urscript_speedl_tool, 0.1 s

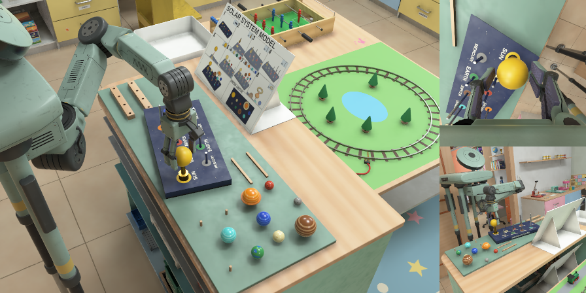R -110 896 911, 0 100 0, -69 0 -72, 68. Base. Camera 1029, 0 69 73, 100 0 0

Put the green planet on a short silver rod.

speedl(in_tool([0.007, -0.007, -0.130, 0.00, 0.00, 0.00]), a=5)
rq_move(157)
set_base([0.000, 0.000, 0.00])
